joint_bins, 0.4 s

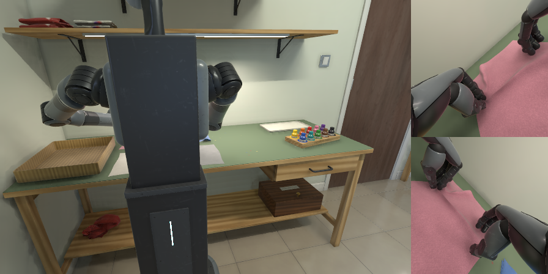R joints 44 11 -56 71 13 -59 51, 650 62 22, 5 1 -100, 97 25 5, 40, tips 17 19 124, 26 75 125, 6 75 125, -15 75 121. L joints 43 54 -63 86 39 -43 50, 670 242 16, 0 -2 -100, -99 10 0, 0, tips 15 -35 123, 24 -48 124, 6 -47 124, -13 -48 121. Torso joints 651. Base. Camera -621 -20 489, 92 -17 -36, -19 -98 -2

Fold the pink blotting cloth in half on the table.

127 126 127 122 126 133 129 105 128 128 128 128 128 128 128 128 128 128 128 128 128 128 128 127 128 128 128 0 128 128 128 128 128 128 128 128 128 128 128 128 128 128 128 128
